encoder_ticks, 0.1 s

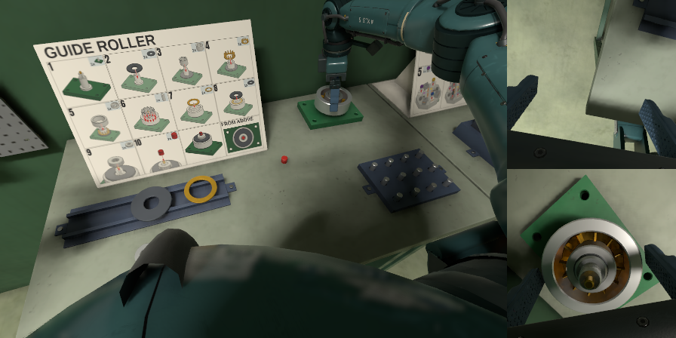R joints 95 33 -118 41 -77 83 -54, 594 -415 69, -10 -17 -98, -87 50 0, 109. L joints 104 91 -97 133 -85 96 -138, 300 352 145, 0 0 -100, 0 -100 0, 110. Torso joints 395. Base. Head -17 52. Camera 102 -22 466, 59 -18 -78, -29 -96 0
3128,2424,705,2516,1168,2996,1434,109,3235,3081,949,3560,1083,3138,483,110,395,0,0,2048,1853,2635

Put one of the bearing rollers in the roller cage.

3183,2457,710,2577,1157,3024,1388,109,3235,3080,950,3560,1084,3138,483,110,395,0,0,2048,1854,2635
